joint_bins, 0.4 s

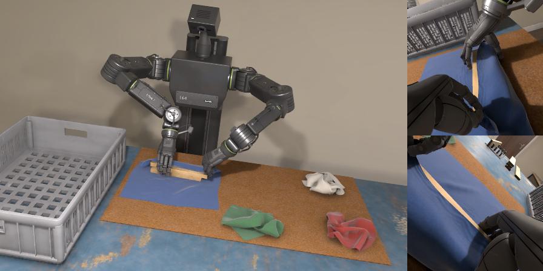R joints 105 23 -122 110 52 -61 100, 519 -42 18, 0 0 -100, 100 5 0, 77, tips 12 -5 104, 17 84 105, 3 84 105, -10 83 102, -23 82 89. L joints 97 33 -112 70 139 -65 -44, 546 123 57, -38 0 -93, -28 95 12, 0, tips 15 -44 100, 18 -55 104, 4 -38 103, -11 -49 103, -24 -50 92. Torso joints 620. Base. Camera 1905 178 807, -91 -7 -41, -12 99 10

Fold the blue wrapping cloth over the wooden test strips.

128 128 128 128 128 128 128 255 128 127 128 128 129 128 128 129 128 128 131 128 128 130 127 128 129 129 126 128 126 127 117 128 140 129 128 124 128 128 117 128 128 122 127 129 121 127 128 128 128 128
